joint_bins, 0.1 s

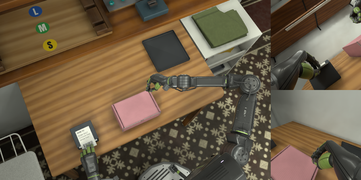R joints 114 58 -122 107 -103 34 -105, 548 -195 162, 5 49 -87, 99 -10 0, 0, tips 15 42 124, 24 50 126, 6 50 124, -10 41 61, -22 40 55. L joints 64 70 -103 111 -77 -40 148, 524 229 85, 75 -35 -56, -50 24 -83, 0, tips 15 -39 125, 24 -54 126, 6 -53 126, -10 -40 66, -21 -39 59. Torso joints 387. Base. Camera 241 292 1526, 24 -29 -93, -66 -75 6

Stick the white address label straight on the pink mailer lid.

128 128 128 128 128 128 128 0 128 128 128 128 128 128 128 128 128 128 128 128 128 128 128 128 132 128 133 128 129 127 0 128 126 127 128 129 128 128 129 128 128 128 128 128 128 127 128 128 128 128
